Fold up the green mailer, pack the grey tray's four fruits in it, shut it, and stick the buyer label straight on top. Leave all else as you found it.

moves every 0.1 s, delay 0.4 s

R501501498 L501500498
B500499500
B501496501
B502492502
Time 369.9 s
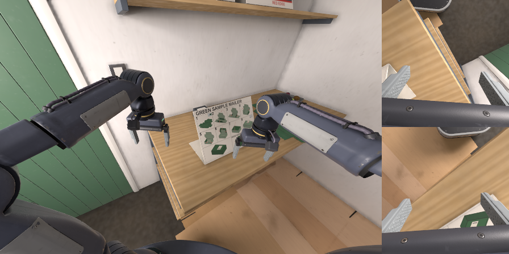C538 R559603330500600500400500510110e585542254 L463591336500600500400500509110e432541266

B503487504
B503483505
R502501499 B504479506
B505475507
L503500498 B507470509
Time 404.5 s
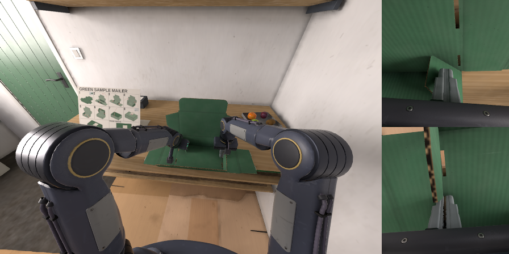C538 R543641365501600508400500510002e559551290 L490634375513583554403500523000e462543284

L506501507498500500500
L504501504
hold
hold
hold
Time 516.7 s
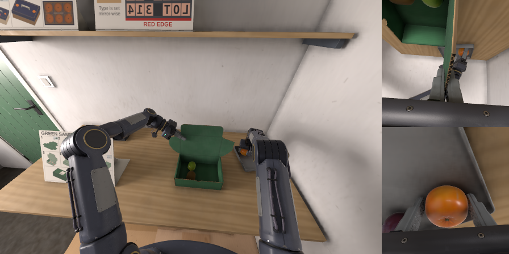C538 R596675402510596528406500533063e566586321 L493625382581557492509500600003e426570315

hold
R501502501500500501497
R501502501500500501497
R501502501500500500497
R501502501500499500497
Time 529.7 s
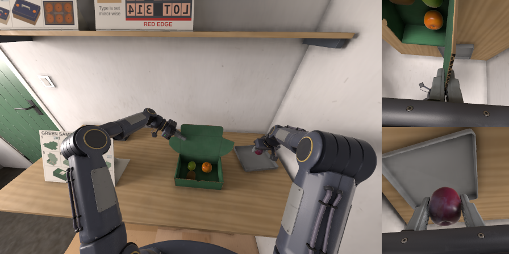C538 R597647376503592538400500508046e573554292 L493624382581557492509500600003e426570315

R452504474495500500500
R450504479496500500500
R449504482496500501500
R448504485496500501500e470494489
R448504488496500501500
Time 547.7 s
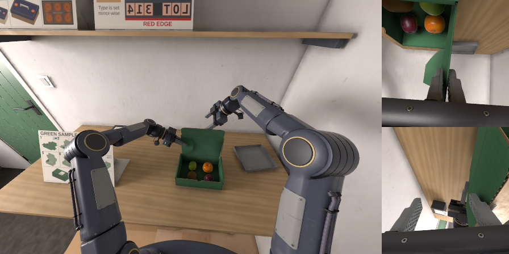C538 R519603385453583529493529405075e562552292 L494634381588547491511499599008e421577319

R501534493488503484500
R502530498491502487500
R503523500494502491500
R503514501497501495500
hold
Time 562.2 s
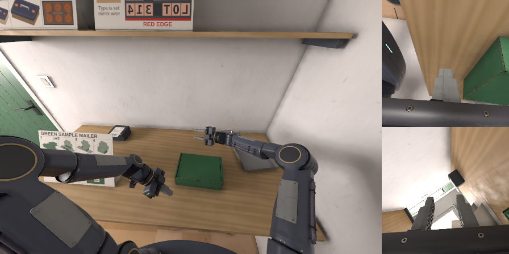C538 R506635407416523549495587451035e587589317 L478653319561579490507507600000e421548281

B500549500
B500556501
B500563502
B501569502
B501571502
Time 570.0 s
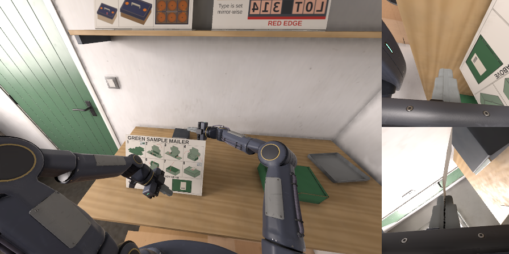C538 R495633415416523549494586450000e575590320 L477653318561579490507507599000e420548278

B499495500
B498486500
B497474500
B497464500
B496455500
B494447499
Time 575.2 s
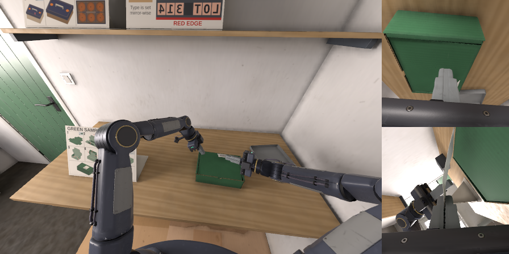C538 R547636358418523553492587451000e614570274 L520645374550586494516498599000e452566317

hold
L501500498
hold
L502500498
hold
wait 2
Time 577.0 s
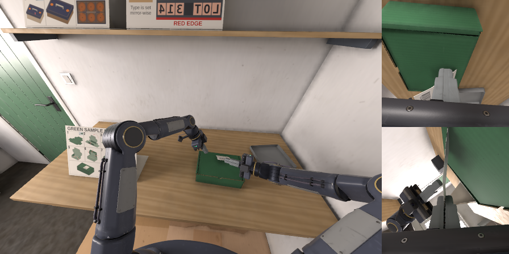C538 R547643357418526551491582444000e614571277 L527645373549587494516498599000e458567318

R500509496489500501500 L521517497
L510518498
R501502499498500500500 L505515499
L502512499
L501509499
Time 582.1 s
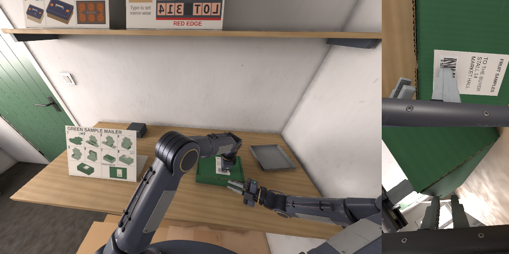C538 R549659334418523553492587451017e623580269 L545657351500600503516497599000e492565303

R540470506498500501530 L455486504499500493500
R538472506498500501523 L456486504498500494514
R533477505498500501500 L455486504498500494500e455485490
R524483503 L454486504499501494513
R514492501 L455486504499501493500
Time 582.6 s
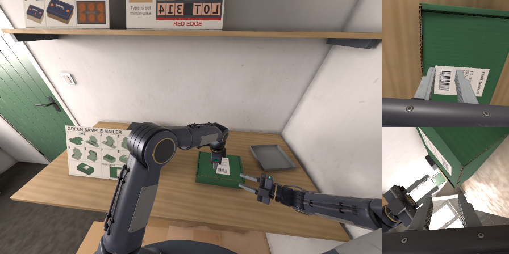C538 R564644334418525552492584447054e614564260 L528645354510600502515497599036e473555302

R505498500500500500500 L458487503499500494507
L463489503499500495500
L474492502499500496500
L488497501
hold
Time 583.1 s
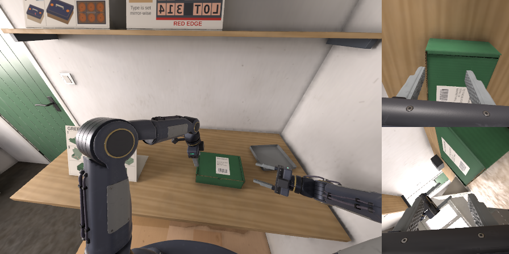C538 R576634336418525552491583445070e612561258 L505638357522598500516497599069e453549297

L501500499
hold
hold
hold
hold
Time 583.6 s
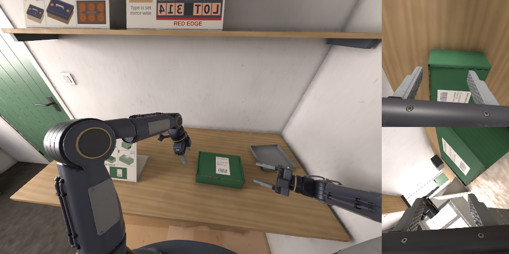C538 R576634336418525551491583445070e612561258 L496635358526596499516497599070e447549295

hold
hold
hold
hold
hold
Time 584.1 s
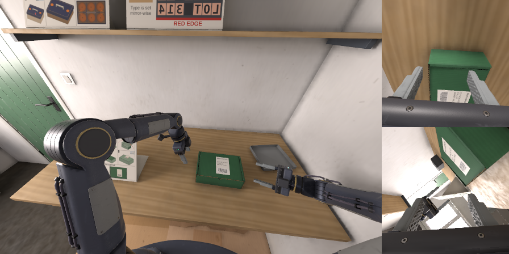C538 R576634336418525551491583445070e612561258 L495635358526597499516497599070e447548295

hold
hold
hold
hold
hold
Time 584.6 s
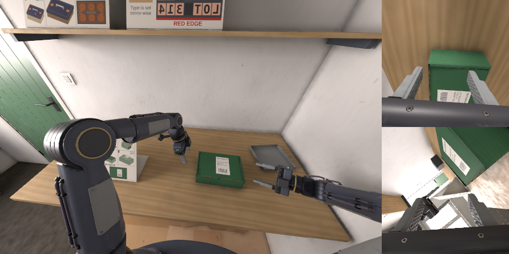C538 R576634336418525551491583445070e612561258 L495635358526597499516497599070e447548295

done
